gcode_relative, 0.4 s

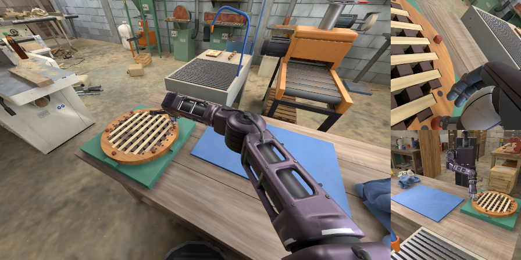R 640 113 92, 2 2 -100, 100 8 2, 21, tips 13 23 105, 20 56 106, 5 57 105, -8 34 55, -18 33 50. Base. Camera 134 1 537, 71 1 -70, 2 -100 0

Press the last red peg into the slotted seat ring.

G91 G1 X-9.7 Y-1.7 Z-8.5 A0.0 B0.0 C0.0 S18.9
M100 (thumb) 0.1 1.4 0.0
M100 (index) 0.0 -3.0 0.0
M100 (middle) 0.5 -2.5 0.0
